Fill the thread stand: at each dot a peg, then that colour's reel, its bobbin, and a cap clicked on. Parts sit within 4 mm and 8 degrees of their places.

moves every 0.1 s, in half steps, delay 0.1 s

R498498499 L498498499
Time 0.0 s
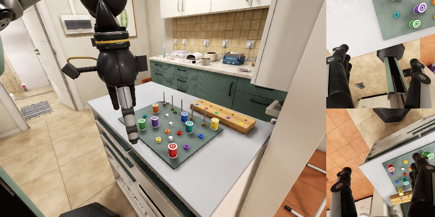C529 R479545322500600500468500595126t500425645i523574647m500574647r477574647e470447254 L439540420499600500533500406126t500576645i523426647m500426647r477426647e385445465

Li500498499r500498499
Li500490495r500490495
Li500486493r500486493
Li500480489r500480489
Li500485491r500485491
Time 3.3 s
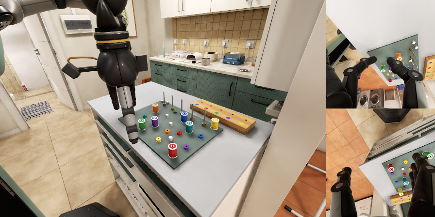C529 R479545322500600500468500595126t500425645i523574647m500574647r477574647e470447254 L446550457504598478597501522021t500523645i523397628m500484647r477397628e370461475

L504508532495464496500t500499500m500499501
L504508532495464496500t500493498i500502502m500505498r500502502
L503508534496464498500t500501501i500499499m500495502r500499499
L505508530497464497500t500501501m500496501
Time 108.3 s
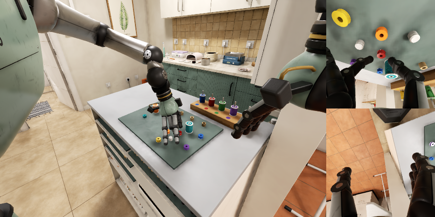C529 R548545290500600500456500590126t500425645i523574647m500574647r477574647e547447221 L512596375532594489532500595031t500525645i523398630m500477646r477400631e433504427

hold
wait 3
L500496500
hold
hold
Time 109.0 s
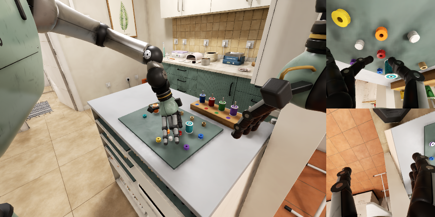C529 R548545290500600500456500590126t500425645i523574647m500574647r477574647e547447221 L512596376533594489532500595031t500525645i523398630m500477646r477400631e432504427

L499508497
L499514497t500497500m500501500r500498498
L498516499t500494500m500505500
L498512499t500491500m500508500
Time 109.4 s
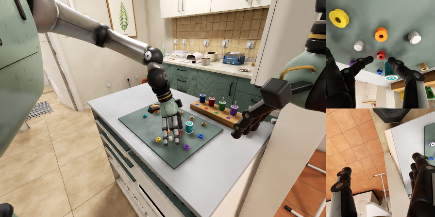C529 R548545290500600500456500590126t500425645i523574647m500574647r477574647e547447221 L512598376532594489532500595030t500525645i523398630m500477646r477400631e433505426

L497508498t500494500m500511500
Lt500494500m500505500
Lt500498499m500501499
L499502497t500494498i500501500m500505498r500498498
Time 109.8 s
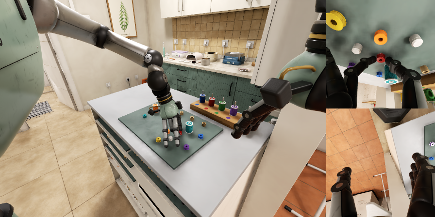C529 R548545290500600500456500590126t500425645i523574647m500574647r477574647e547447221 L512600376533594489532500595018t500519646i523398630m500484647r477400632e433506426

Lt500492497i500503503m500511496r500501501
Lt500491497i500506505m500513495r500505504
L497498498i500507505r500507505
L497486498t500491497i500507505m500513495r500507505
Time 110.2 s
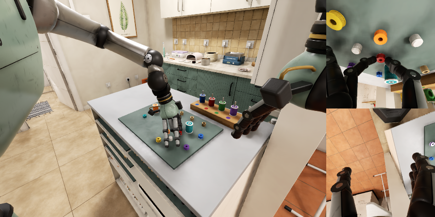C529 R548545290500600500456500590126t500425645i523574647m500574647r477574647e547447221 L512600376533594489532500595016t500518645i523402633m500484646r477402633e433506426

L498468499t500492497i500507505m500510496r500507505
L500444500t500495498i500507504m500506498r500507504
L506428506i500504502m500505499r500503502
L525428528i500501500m500506498e512460507
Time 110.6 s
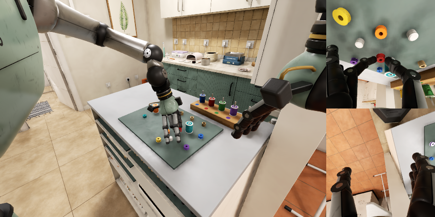C529 R548545290500600500456500590126t500425645i523574647m500574647r477574647e547447221 L512593376533594489532500595016t500518645i523411640m500484646r477411640e432503427

L549436551i500502501m500508497r500501500
L563452566t500496499i500503502m500507498r500501500
L569464572i500502501
L570472575i500499499m500506498
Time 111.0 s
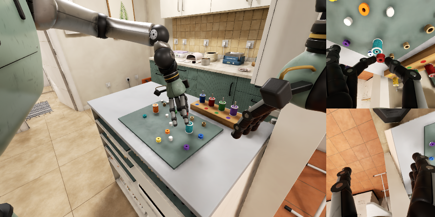C529 R548545290500600500456500590126t500425645i523574647m500574647r477574647e547447221 L522580386533594489532500595016t500517645i523414641m500484647r477414641e435496428

L571476577
L571480577i500497499r500499499
L572478576
L572480576m500507498e566480478
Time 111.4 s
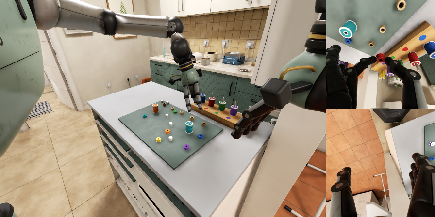C529 R548545290500600500456500590126t500425645i523574647m500574647r477574647e547447221 L538575402532594488532501595016t500518645i523413640m500484647r477413640e444493426

L570482575i500500499
L563486568i500498498m500506498
L551490557t500495498i500499499m500507497r500500501
L536496541t500494498i500503502m500509497r500502502
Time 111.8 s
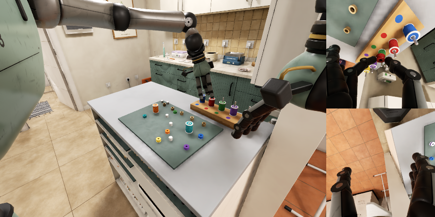C529 R548545290500600500456500590126t500425645i523574647m500574647r477574647e547447221 L552572417532594488532501595016t500518645i523412640m500484647r477413640e458490420

L523502525m500507497
L510502510t500496498m500506498r500502501
Li500501500
Lt500496499i500499499r500499499
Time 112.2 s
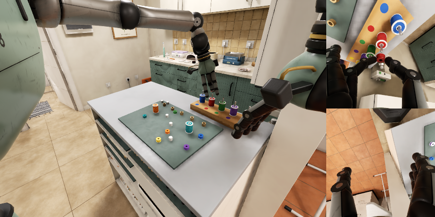C529 R548545290500600500456500590126t500425645i523574647m500574647r477574647e547447221 L560572425532594488532501595016t500518645i523414641m500484646r477414641e466489415

Li500498498r500498499
hold
hold
L497500498
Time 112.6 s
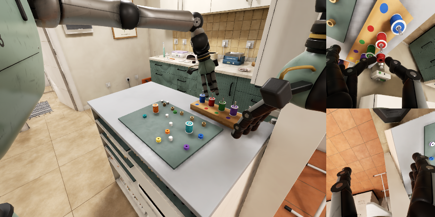C529 R548545290500600500456500590126t500425645i523574647m500574647r477574647e547447221 L560572425533594489532501595016t500518645i523413640m500484646r477413640e465489416

hold
hold
hold
L498508496504500498500
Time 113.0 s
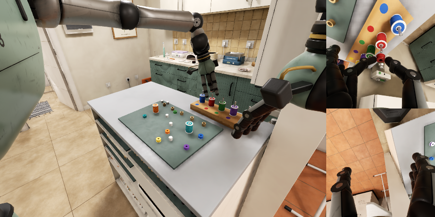C529 R548545290500600500456500590126t500425645i523574647m500574647r477574647e547447221 L560573425533594489532501595016t500518645i523413640m500484646r477412640e465489416

L498516496507500495500
L497516498
L497514498
L497518498
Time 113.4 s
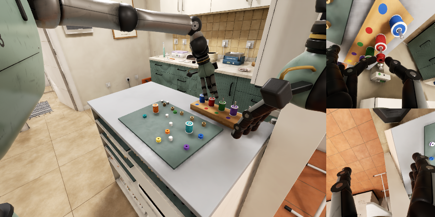C529 R548545290500600500456500590126t500425645i523574647m500574647r477574647e547447221 L560576425534593492532497595016t500518645i523413640m500484646r477412640e463491417

L499520497
L498520499
L497520498
L497514498
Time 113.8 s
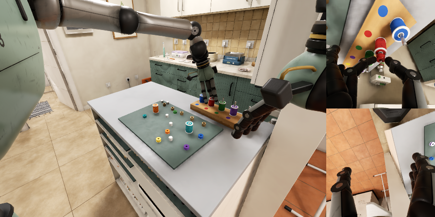C529 R548545290500600500456500590126t500425645i523574647m500574647r477574647e547447221 L560581425534594492532497595016t500518645i523413640m500484646r477412640e464493416

L498506496t500496499i500499500m500504499
L498502496t500499500m500501500
Lt500501500i500501500m500499500
L498500499i500501500
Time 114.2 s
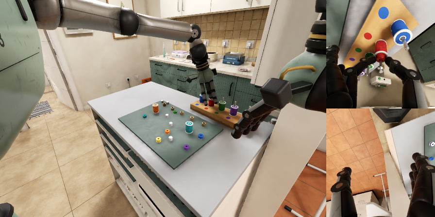C529 R548545290500600500456500590126t500425645i523574647m500574647r477574647e547447221 L560583424535593492532497595017t500518645i523412639m500483647r477412640e464494416

Lt500501500m500499500
Lt500501500
Lt500504500m500497500
Lt500506500i500495497m500494500r500495497
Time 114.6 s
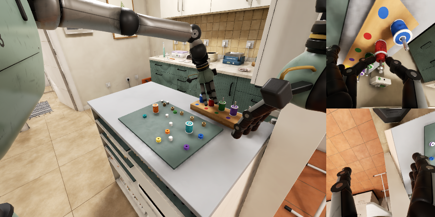C529 R548545290500600500456500590126t500425645i523574647m500574647r477574647e547447221 L560583425535593492532497595020t500520645i523413640m500482647r477412640e464495415

L497494498i500492495m500495500r500490493
L497482498i500492495r500489492
L497464498i500493495r500491493
L498444496501500503500i500494496r500494495
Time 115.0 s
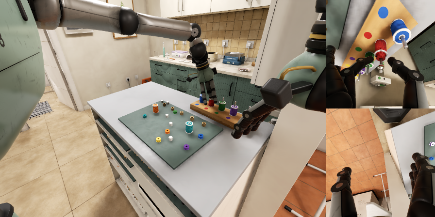C529 R548545290500600500456500590126t500425645i523574647m500574647r477574647e547447221 L560581425534593492532497595030t500525646i523406635m500477647r477403634e464494416

L492438486i500495496r500496497
L479462451500500504500i500496497r500498498
L464496422i500496497
L459520410500500504500
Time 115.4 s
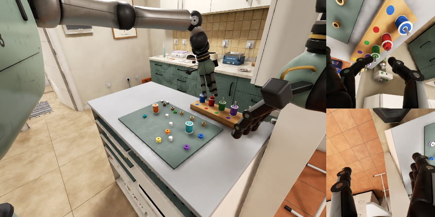C529 R548545290500600500456500590126t500425645i523574647m500574647r477574647e547447221 L557572418532594492532497595031t500525645i523400631m500477647r477398630e462489418

L457532411e484518507
L460536413498502503500
L460538413498502503500
L461540411500500504500
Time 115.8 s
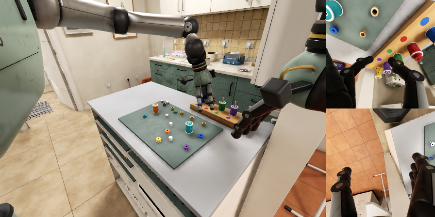C529 R548545290500600500456500590126t500425645i523574647m500574647r477574647e547447221 L549577401530595492532498595031t500525645i523397629m500477647r477398629e456493421

L460540413500500504500
L460540413498500503500
L463542416498500503500
L466540427500500504500
